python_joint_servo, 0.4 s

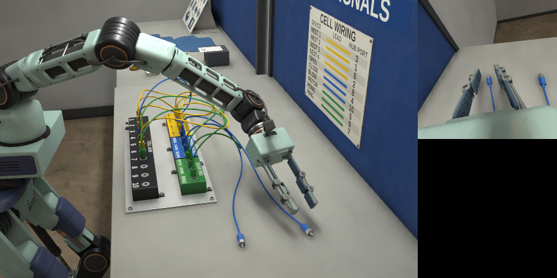R joints 24 64 28 70 -104 62 -62, 738 -313 75, 35 -79 -50, -91 -41 1, 40. Torso joints 355. Base. Camera 518 -1192 687, 2 89 -45, 100 -4 -3
arm.servo_j([0.423, 1.117, 0.496, 1.229, -1.816, 1.087, -1.083])
arm.gripper.move(0.040)
torso.move(0.355)
base.move(0.000, 0.000, 0.000)

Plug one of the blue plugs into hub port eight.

arm.servo_j([0.407, 1.166, 0.478, 1.184, -1.827, 1.074, -1.073])
arm.gripper.move(0.027)
